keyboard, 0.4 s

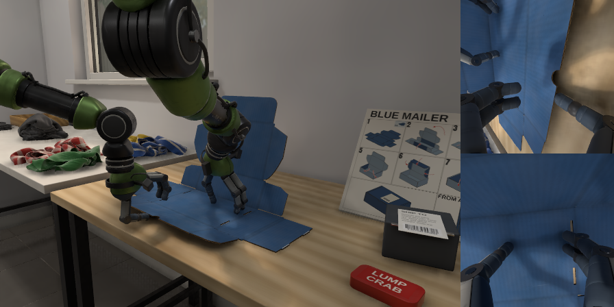R -10 309 823, 19 97 16, 73 -3 -68, 78, tips 0 -47 146, 12 47 147, -12 48 147. L -182 304 765, 43 77 48, -51 64 -57, 46, tips 0 33 129, 12 -30 131, -12 -31 130. Base. Camera 330, 0 21 98, 100 -1 0

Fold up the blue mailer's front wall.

R> z8 thumb 0 -1 0 L> d6 r20 w13 k2 j2 x1
